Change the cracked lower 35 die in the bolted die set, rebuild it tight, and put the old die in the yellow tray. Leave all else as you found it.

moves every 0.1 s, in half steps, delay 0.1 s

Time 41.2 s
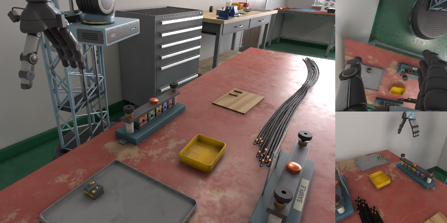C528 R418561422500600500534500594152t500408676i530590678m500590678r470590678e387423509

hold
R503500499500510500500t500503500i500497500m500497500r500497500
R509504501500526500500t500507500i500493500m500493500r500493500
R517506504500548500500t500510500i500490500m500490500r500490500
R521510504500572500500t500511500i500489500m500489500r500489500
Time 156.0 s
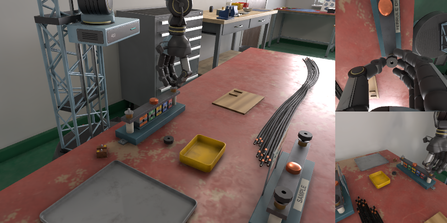C528 R506590482498600502428497569027t500476676i530514677m500526679r470516677e418447478

R499504502m500490497
Rm500489497
R499502502500502500500t500508498i500499500m500488497
R499504502502532501500t500510497r500499500
R496506502502572501500t500511497m500487497e515482517
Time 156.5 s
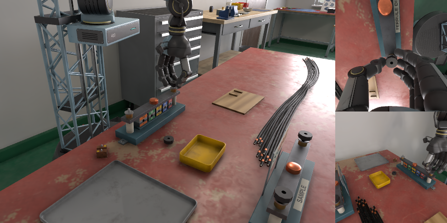C528 R505590482498600502428497570027t500475676i530516677m500525679r470518677e418447478

R495506504502594501500
R497506505502598501500t500510497m500488497
R497506505503596499500m500489497
R497506505503596499500t500510497
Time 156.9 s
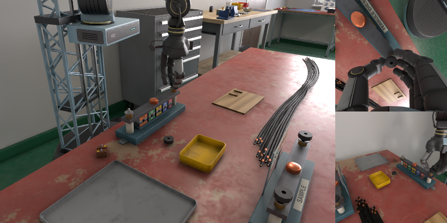C528 R505590482499600504482496598026t500475676i530515677m500524679r470517677e422441484

R498506503502598501500t500510497m500490497
R499506504502600501500e537470539
R499506504500600500500t500509497
R499506504500600500500t500507498m500493498
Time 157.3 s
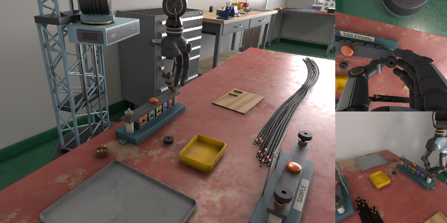C528 R505590482502600504553496585026t500475676i530515677m500524678r470517677e429434493

R499506504500600500500t500502500m500497500
R501506503500598500500t500499500m500500501e540478538
R501506503502598501500i500501500m500501500r500501500
R500502500501600498500t500499500
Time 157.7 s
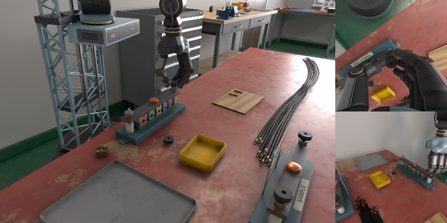C528 R505590483504600501596496527028t500474676i530515677m500526679r470517677e438428502

R499500502500600500500
R499498502500600500500i500501500r500501500
R500500500500600500500m500498500
R500500500499602502500
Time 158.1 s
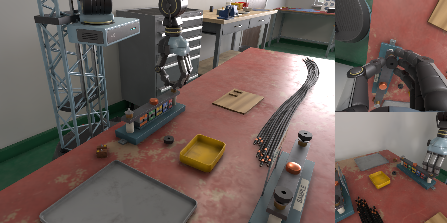C528 R505591483504600498588496453031t500473676i530516677m500527679r470518677e447424512

R500500500499602502500t500501500
R500500500500602500500m500498499
R498500499498602499500m500498499e539498535
R500500500499602502500
